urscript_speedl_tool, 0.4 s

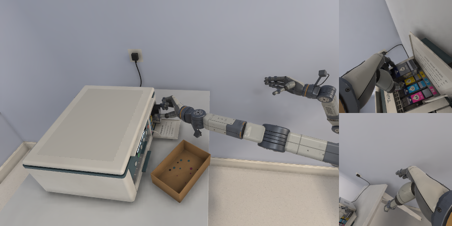R 456 580 833, -98 19 5, 4 -2 100, 96, tips 15 -12 123, 21 106 124, 4 106 125, -13 107 122, -28 104 102. L -92 591 703, -96 22 15, -15 0 -99, 30, tips 15 -15 124, 15 -78 126, 7 -43 74, -10 -41 66, -21 -39 60. Camera 1448, -4 65 76, 100 7 0

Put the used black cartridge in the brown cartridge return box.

speedl(in_tool([0.000, 0.000, 0.000, 0.00, 0.00, 0.00]), a=5) # right
rq_move(0) # right
set_thumb([0.000, 0.000, 0.000]) # right
set_index([0.000, 0.000, 0.000]) # right
set_middle([0.000, 0.000, 0.000]) # right
set_ring([0.000, 0.000, 0.000]) # right
set_little([0.000, 0.000, 0.000]) # right
speedl(in_tool([-0.004, -0.001, -0.001, 0.00, 0.00, 0.00]), a=5) # left
rq_move(188) # left
set_thumb([0.000, -0.012, 0.000]) # left
set_index([-0.001, 0.014, 0.000]) # left
set_middle([0.000, 0.000, 0.000]) # left
set_ring([0.000, 0.000, 0.000]) # left
set_little([0.000, 0.000, 0.000]) # left
